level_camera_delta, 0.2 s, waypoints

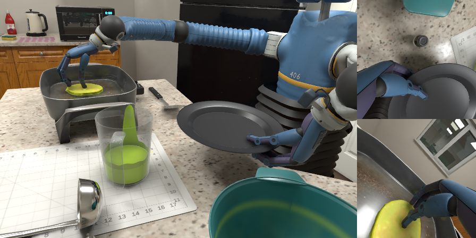R -353 282 869, -19 98 -8, -91 -21 -36, 35, tips 15 17 144, 23 67 142, 6 67 142, -10 68 137. L 183 278 493, -64 36 68, -18 -93 32, 3, tips 15 -36 145, 23 -55 142, 6 -54 142, -11 -54 138. Camera 371, 2 42 91, 100 -4 0

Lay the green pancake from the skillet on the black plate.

R522501508500500500526t500483498i500511500m500511500r500511500 L500499500500500499497t501485498i497517492m499510495r501505498
